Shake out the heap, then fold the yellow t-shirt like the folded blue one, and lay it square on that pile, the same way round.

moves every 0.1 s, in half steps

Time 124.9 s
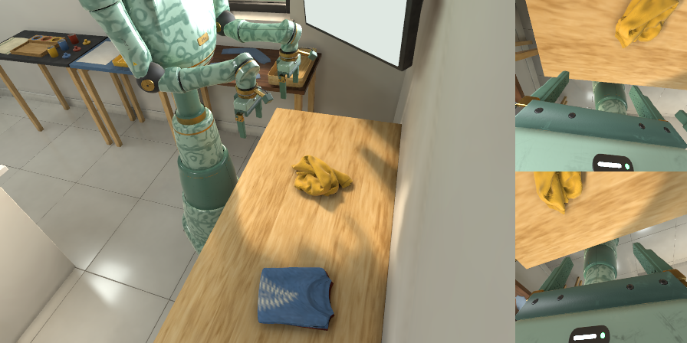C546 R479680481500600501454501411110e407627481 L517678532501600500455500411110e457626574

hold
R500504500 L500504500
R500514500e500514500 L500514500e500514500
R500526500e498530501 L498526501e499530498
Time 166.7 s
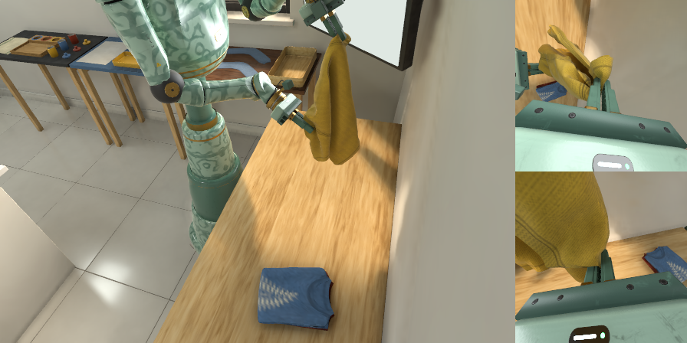C546 R529668456574550454457482411003e428617450 L549606473551582475578443474005e490601538

R498482489490480514500e495494456 L505504523502498503500
R497482488490480514500 L504506524
R496482486488480515500 L504506524501500502500e504506517
R496480486489480517500 L505506526503500501500
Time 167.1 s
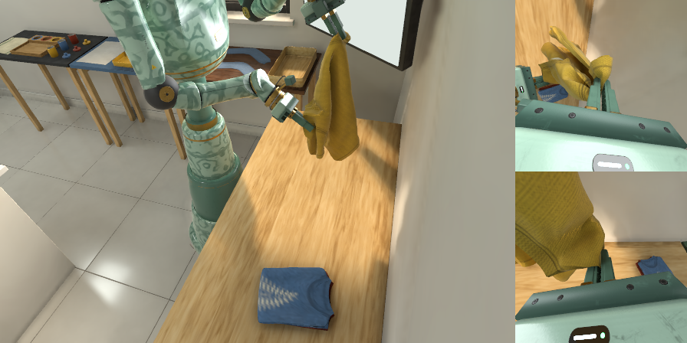C546 R528664453575554461474471408003e426616441 L550607479550583476579445473005e490602541

R497476485489480517500 L506506527502500503500
R499474484488478515500 L504510528
R497476485488478515500 L503510527501498502500e488512508
R497474485488478518500 L503510527503498501500e481512500
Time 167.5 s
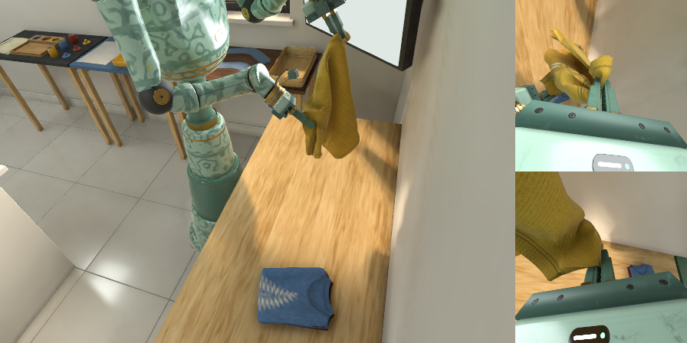C546 R528659450574560469493461408003e426613432 L551609484548585478580447473005e489604544

R497472485488478518500 L504512528504500502500
R497470485488476518500 L501514528502500503500
R497470485488476518500 L504514528
R499468484488478518500 L503516527501498502500
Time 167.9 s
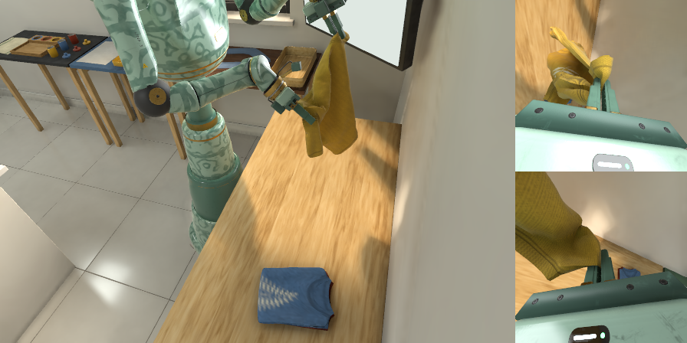C546 R527653446570567475515452413003e427608422 L552612490547586479581449472005e487607546

R500468486488478518500 L503516527502498503500
R500470488488478518500e521470463 L502514525502500503500e488508508
R500470488489478517500 L501516523502500503500e481508500
R500468488489478517500 L500516522e483508504
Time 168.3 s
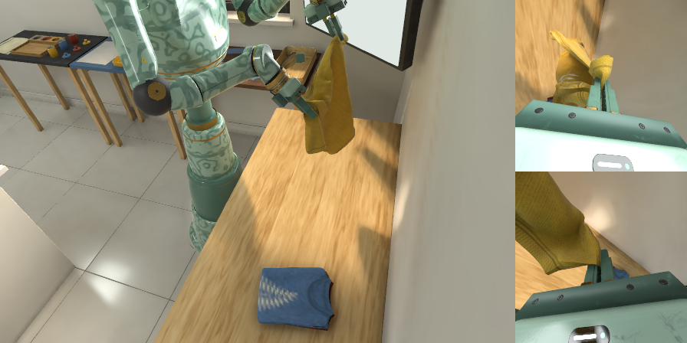C546 R527647444566573480532448421003e431602414 L553616495545587480582451471005e484608548

R501468490488478518500 L500516522503500501500
R502468492488478518500 L501516523504498502500
R501470494488478515500 L500514522
R501470494488480515500 L499514517501500502500
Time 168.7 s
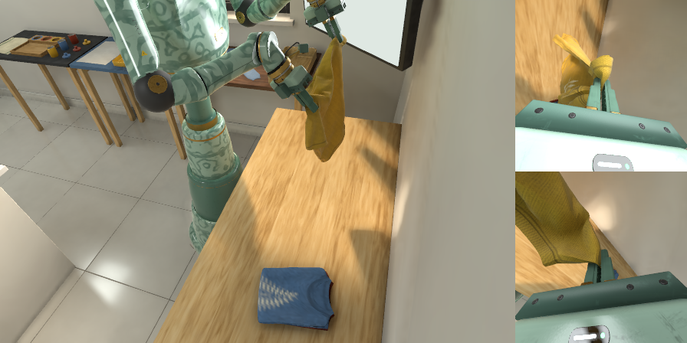C546 R527639442559579484554447434003e435596409 L553620500544588482583452471005e483610550

R501470494489480517500 L498514516501500502500
R501472494491480515500 L498514516502500503500
R502474496490482514500 L500512514
R502476496490482514500 L499510513501500502500
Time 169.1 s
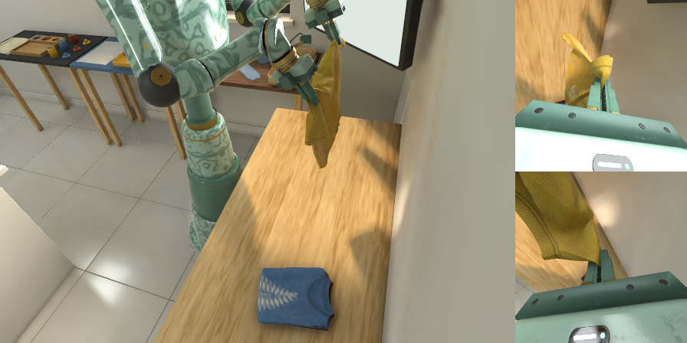C546 R528633441552584485568449447003e440592407 L553623503543589483583454470005e482611553

R502478499490482514500 L499510513501500502500
R502478499492484513500 L499510513
R502480499492486510500 L499508510501498502500
R502482499492486510500 L498508508
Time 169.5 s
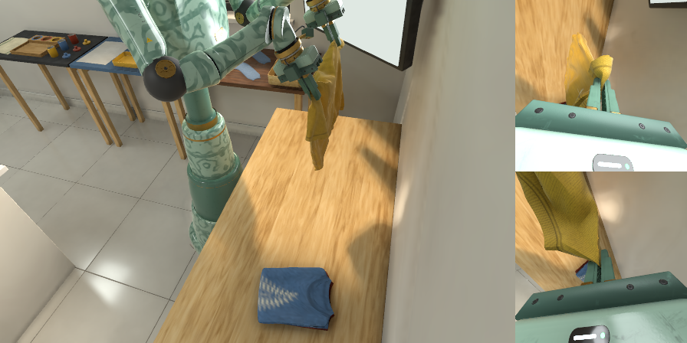C546 R528629441547587486577452458003e444588406 L553624505542589484584455470005e481612555

R500484500493486512500 L498508508501500502500
R500484500493488512500 L498506508501500502500
R502486499494490509500 L499504506501500502500
hold
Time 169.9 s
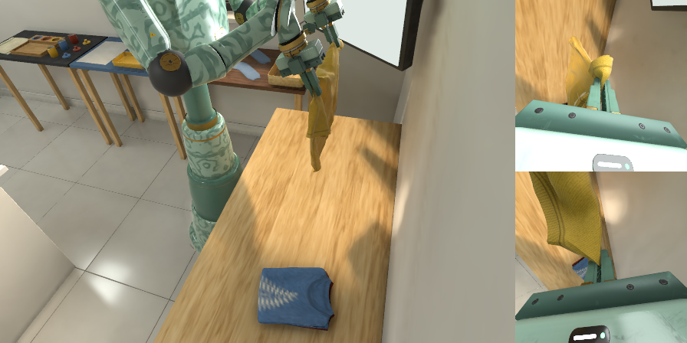C546 R529626440541590485584456469003e448585406 L553626507541590485584456469005e481612556

hold
L498498501
R498498501500498500500
hold
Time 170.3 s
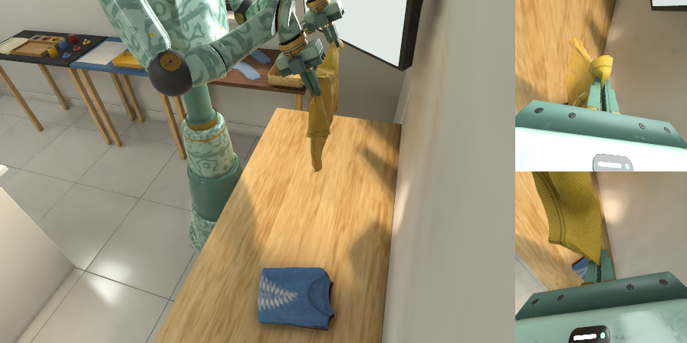C546 R529626440541590486585456469003e448585406 L553626507541590485584456469005e481612556

hold
hold
hold
hold
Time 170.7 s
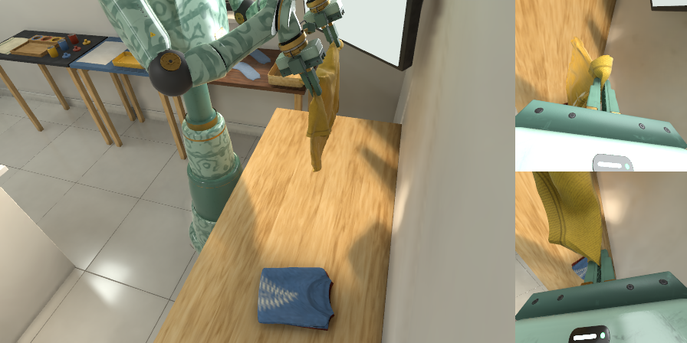C546 R529626440541590486585456469003e448585406 L553626507541590485584456469005e481612556

hold
hold
hold
hold
hold
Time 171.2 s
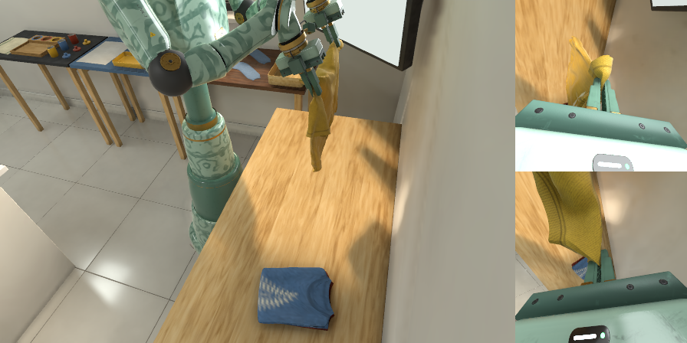C546 R529626440541590486585456469003e448585406 L553626507541590485584456469005e481612556

hold
hold
hold
hold
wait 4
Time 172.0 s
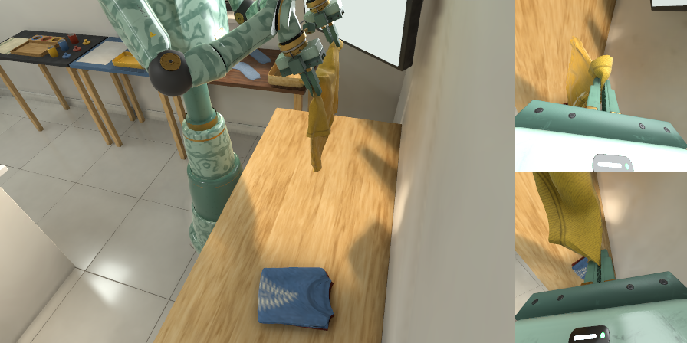C546 R529626440541590486585456469003e448585406 L553626507541590485584456469005e481612556

R527490490495500484500 L528490491496500486500e522498526
R541498483492500477500 L543498486492500477500
R492582503501500502500 L494582506499500503500
R443646523509500525500 L443646523507500526500e460522538
